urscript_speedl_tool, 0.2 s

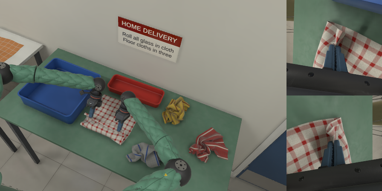R -45 1226 721, -21 87 -45, -39 -50 -78, 2. L -225 1228 814, -21 87 -45, 29 49 82, 2. Camera 2140, 6 78 63, 100 -8 0

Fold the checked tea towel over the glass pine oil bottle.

speedl(in_tool([0.000, -0.011, 0.006, -0.13, -0.03, -0.02]), a=5) # right
rq_move(248) # right
speedl(in_tool([-0.001, 0.015, 0.004, 0.13, -0.01, -0.01]), a=5) # left
rq_move(247) # left
